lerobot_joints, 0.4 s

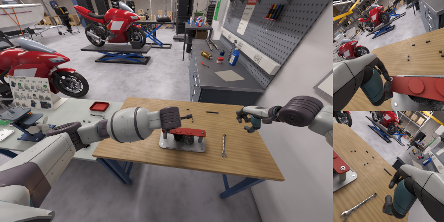R joints 74 81 -70 123 60 -52 34, 593 -364 180, 0 -1 -100, 96 26 0, 13, tips 24 34 133, 26 82 136, 8 54 93. L joints 67 35 -71 125 24 -115 103, 566 75 117, 1 -1 -100, -84 -54 0, 0, tips 24 -43 133, 28 -71 135, 9 -56 79. Torso joints 531. Base. Camera 156 11 671, 71 9 -70, 12 -99 0
{"right_j1.pos": 74.2, "right_j2.pos": 80.6, "right_j3.pos": -70.0, "right_j4.pos": 122.6, "right_j5.pos": 59.9, "right_j6.pos": -51.7, "right_j7.pos": 34.2, "right_grip.pos": 11, "right_thumb_x.pos": 23.8, "right_thumb_y.pos": 34.4, "right_thumb_z.pos": 133.1, "right_index_x.pos": 25.7, "right_index_y.pos": 81.7, "right_index_z.pos": 135.6, "right_middle_x.pos": 8.5, "right_middle_y.pos": 54.2, "right_middle_z.pos": 92.9, "left_j1.pos": 66.7, "left_j2.pos": 34.9, "left_j3.pos": -71.4, "left_j4.pos": 125.4, "left_j5.pos": 24.0, "left_j6.pos": -114.6, "left_j7.pos": 102.5, "left_grip.pos": 0, "left_thumb_x.pos": 23.7, "left_thumb_y.pos": -43.2, "left_thumb_z.pos": 133.0, "left_index_x.pos": 28.0, "left_index_y.pos": -70.6, "left_index_z.pos": 135.4, "left_middle_x.pos": 8.8, "left_middle_y.pos": -55.6, "left_middle_z.pos": 78.8, "t1.pos": 530.8, "forward.pos": 0.0, "left.pos": 0.0, "turn_left.pos": 0.0}

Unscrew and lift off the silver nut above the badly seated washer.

{"right_j1.pos": 74.2, "right_j2.pos": 80.6, "right_j3.pos": -70.0, "right_j4.pos": 122.6, "right_j5.pos": 60.0, "right_j6.pos": -51.7, "right_j7.pos": 34.1, "right_grip.pos": 11, "right_thumb_x.pos": 24.1, "right_thumb_y.pos": 34.1, "right_thumb_z.pos": 133.4, "right_index_x.pos": 26.2, "right_index_y.pos": 82.4, "right_index_z.pos": 135.4, "right_middle_x.pos": 8.2, "right_middle_y.pos": 54.2, "right_middle_z.pos": 92.6, "left_j1.pos": 66.8, "left_j2.pos": 34.8, "left_j3.pos": -71.5, "left_j4.pos": 125.2, "left_j5.pos": 24.0, "left_j6.pos": -114.8, "left_j7.pos": 102.4, "left_grip.pos": 1, "left_thumb_x.pos": 23.6, "left_thumb_y.pos": -42.1, "left_thumb_z.pos": 133.0, "left_index_x.pos": 27.9, "left_index_y.pos": -72.5, "left_index_z.pos": 135.4, "left_middle_x.pos": 8.9, "left_middle_y.pos": -55.6, "left_middle_z.pos": 78.7, "t1.pos": 530.7, "forward.pos": 0.0, "left.pos": -0.1, "turn_left.pos": 0.0}
